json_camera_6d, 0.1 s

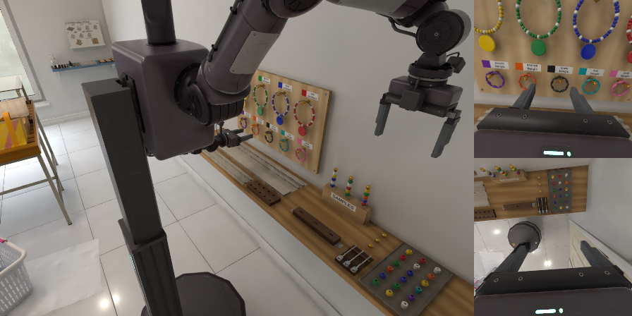R 358 -39 578, 2 86 51, 57 42 -71, 110. L 45 -123 1372, 82 -27 50, 57 42 -71, 69. Base. Camera 793, -2 -86 -51
{"right": {"position": [0.358, -0.039, 0.578], "rotation": [0.825, -0.303, 0.478, 0.565, 0.416, -0.712], "gripper": 0.110}, "left": {"position": [0.045, -0.123, 1.372], "rotation": [0.020, -0.866, -0.500, 0.565, 0.422, -0.709], "gripper": 0.069}, "base": [0.000, 0.000, 0.000]}

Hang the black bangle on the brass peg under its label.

{"right": {"position": [0.359, -0.039, 0.579], "rotation": [0.825, -0.303, 0.478, 0.565, 0.416, -0.712], "gripper": 0.110}, "left": {"position": [0.018, -0.137, 1.341], "rotation": [0.019, -0.868, -0.496, 0.565, 0.418, -0.711], "gripper": 0.080}, "base": [0.000, 0.000, 0.000]}
